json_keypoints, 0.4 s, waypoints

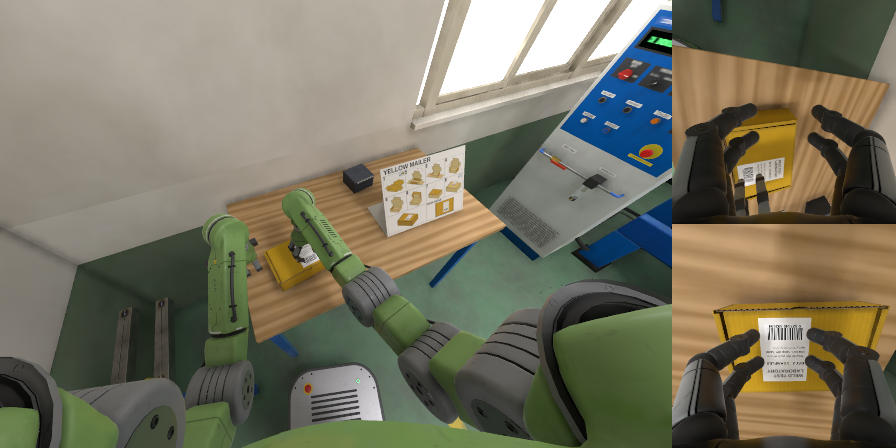R 532 40 116, -2 -1 -100, -42 91 0, 51, tips 18 -34 147, 18 33 147, -18 33 147, -18 -33 147. L 494 234 173, 28 13 -95, 86 41 31, 60, tips 19 38 146, 18 -38 147, -18 -38 147, -18 38 147. Base. Head -7 53. Camera 109 -8 828, 60 -8 -80, -12 -99 0
{"right": {"points": [533.5, 40.3, 236.2, 546.6, 7.2, 116.2, 516.4, 72.0, 116.3], "thumb": [18.4, -34.1, 146.6], "index": [18.4, 33.4, 146.5], "middle": [-18.4, 33.4, 146.9], "ring": [-18.4, -32.8, 147.1]}, "left": {"points": [460.5, 218.2, 287.5, 528.1, 250.0, 185.5, 459.3, 217.3, 161.0], "thumb": [18.8, 38.0, 146.3], "index": [18.4, -38.0, 147.1], "middle": [-18.4, -38.0, 146.9], "ring": [-18.4, 37.9, 146.9]}, "base": [0.0, 0.0, 0.000], "head": [-0.124, 0.921]}

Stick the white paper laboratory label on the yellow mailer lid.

{"right": {"points": [546.8, -3.0, 275.4, 566.8, -39.0, 154.0, 528.7, 42.6, 157.0], "thumb": [18.4, -43.3, 146.6], "index": [18.4, 43.0, 146.5], "middle": [-18.4, 42.9, 146.9], "ring": [-18.4, -42.6, 146.2]}, "left": {"points": [459.6, 217.9, 287.5, 527.5, 249.9, 185.6, 458.5, 217.1, 161.0], "index": [18.4, -38.3, 147.2], "middle": [-18.4, -38.4, 147.0], "ring": [-18.4, 38.2, 146.9]}, "base": [0.1, -0.1, 0.000]}
